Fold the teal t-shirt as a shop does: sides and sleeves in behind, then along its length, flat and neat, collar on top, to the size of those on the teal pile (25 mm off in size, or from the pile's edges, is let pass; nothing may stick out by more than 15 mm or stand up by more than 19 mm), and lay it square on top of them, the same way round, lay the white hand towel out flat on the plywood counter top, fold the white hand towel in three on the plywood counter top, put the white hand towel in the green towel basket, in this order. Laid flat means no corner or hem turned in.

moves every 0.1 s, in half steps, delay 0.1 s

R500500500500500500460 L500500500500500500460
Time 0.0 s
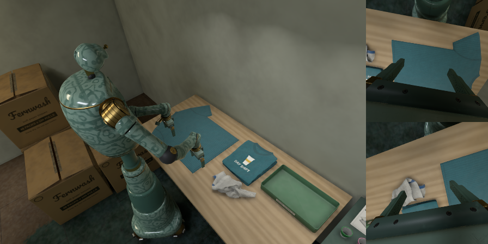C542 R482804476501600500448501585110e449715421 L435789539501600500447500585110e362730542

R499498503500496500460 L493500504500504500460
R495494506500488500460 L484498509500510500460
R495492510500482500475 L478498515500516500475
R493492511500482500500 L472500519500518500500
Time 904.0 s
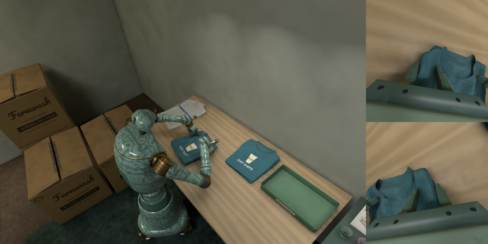C542 R508857543527587541542528414039e488827450 L486856589549587497543473414038e390815612

R499504509503500501497 L506506492497500497497
L505506494497500497500
R500504506503500501497 L503504497497500499497
hold
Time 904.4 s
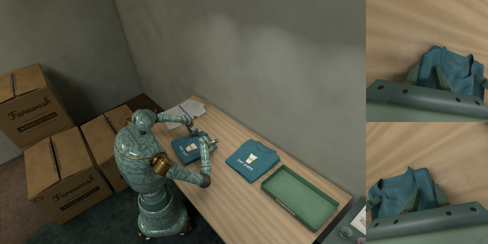C542 R508857544527587541542528414034e488828451 L486857588550587496543472414033e390816612

R503504501502498499497 L503504497497502499497
hold
R502504499500500500497 L502504499498500501497
hold
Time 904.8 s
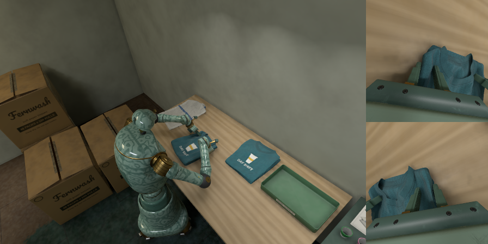C542 R508857544526587542543529414028e488828451 L486857588550587495542471414028e390816611

R500502500500500500497 L502504499500500500497
hold
R500502500500500500497 L502502499500500500497
hold
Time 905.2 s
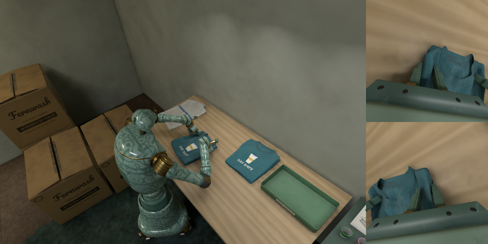C542 R508858544526587542542529414022e488828451 L486857588549587495542471414023e390816611

R502500499500500500497 L500502500499500498497
hold
R500500500500500500497 L500502500500500500497
hold
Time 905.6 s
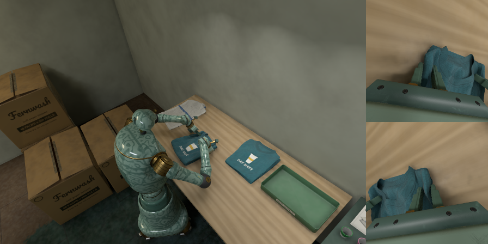C542 R508858544526587542542529414018e488828451 L487857588550586495542471414020e390816611

R500502500500500500497 L500502500500500500497
hold
R500500500500500500497 L500502500501500502497
hold
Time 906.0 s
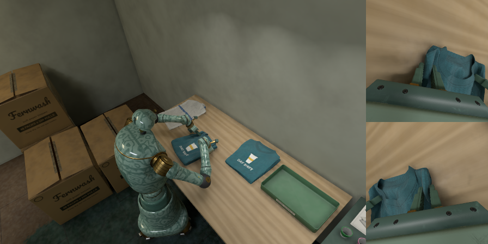C542 R508858544526587542542529414013e488828451 L487857588550586495542470414017e390816611

R502502499500500500497 L500502500500500500497
hold
R500502500500500500497 L498502501500500500497
hold
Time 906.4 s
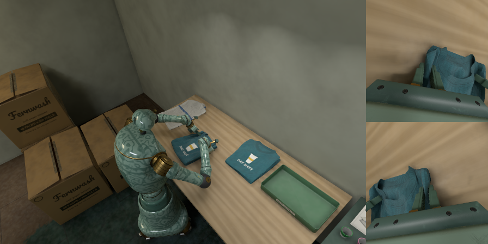C542 R508857544526587543542529414008e488828451 L487857588550587495542470414015e390816611

R500502500500500500497 L500502500500500500497
hold
L500502500501500502497
hold
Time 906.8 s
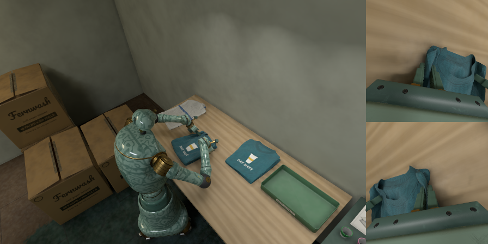C542 R508857544526587543542530414006e487828451 L487857588550586494542470414014e390816611

L500502500502500499497
R501502497497500499490 L500502500502500499493
L500502500500500500493
R502502499500500500500 L500504500500500500495
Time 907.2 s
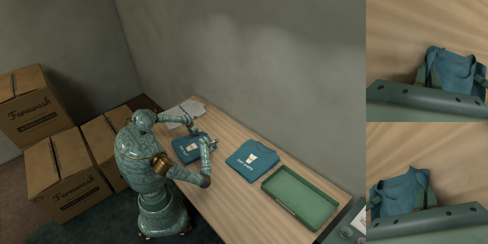C542 R508857544526587542542529414005e488828451 L487857588550586495542471414009e390816611

hold
L501504502
hold
hold
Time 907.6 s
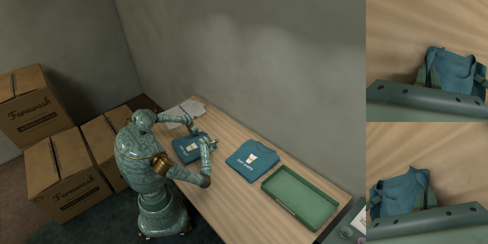C542 R508857544526587543542530414005e488828451 L487857588550586495542470414008e390816611

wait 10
R500496500 L500498500
R499490498 L500492500
R499484498 L498486501
R497480499 L497478499
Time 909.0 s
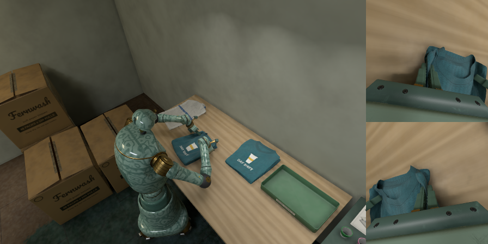C542 R508856544526587542542529414005e488827451 L487856588550586495542471414007e390815612

R497478499 L497476499
R497476499 L497476499
R498476501 L497476499
R498478501 L497478499
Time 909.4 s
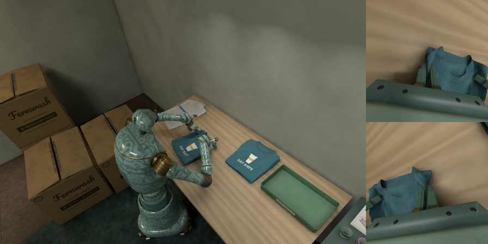C542 R508851543526587542542529414005e490825451 L486851588550586495542471414007e390813613

R497482499 L498482501
R497486499 L500486500
L499492498
R500496500 L499496498
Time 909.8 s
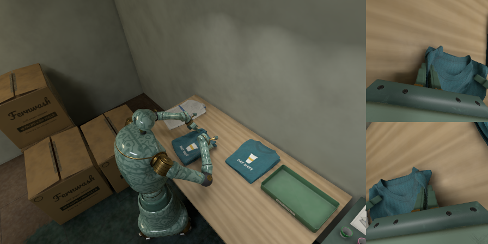C542 R508848543526587542542529414005e491824452 L486847588550586495542471414007e391812614

hold
hold
hold
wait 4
R497490499502500499500 L497490499
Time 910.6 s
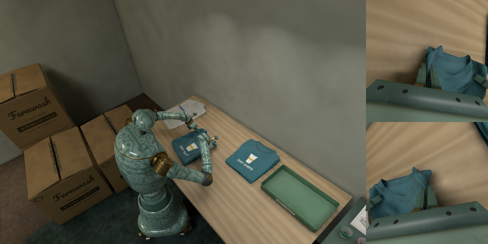C542 R508848543526587542542529414005e491824452 L486847588550586495542471414007e391812614

R497480497503500497500 L497478499501500497500
R497472497 L497470499503500495500
R495470497501500496500 L496470499
R495468497503500495500 L494468500501500496500
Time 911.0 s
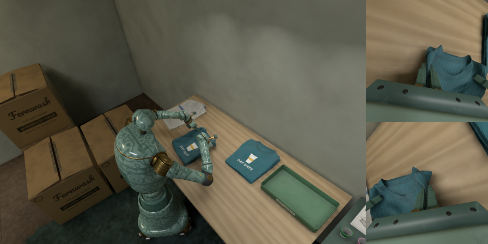C542 R507842543528585544543529415005e492822452 L485842587552585496541471414007e391809615

R495464497503500495500 L493464498503500495500
R494460495503500495500e506492505 L492460496503500495500
R492460496503500495500 L492460496503500495500
R492458496502500493500 L492458496505500494500
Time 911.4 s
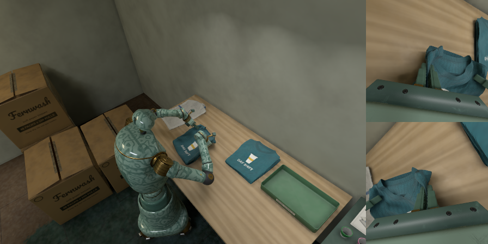C542 R506834542532583546544530415005e494820452 L484834587556583498540471413007e389806617

R492454496504500492500 L490454495504500492500
R492452494504500492500 L490450495502500493500
R490452495502498493500 L488450495502500493500
R487450493504498492500 L486448494504498492500
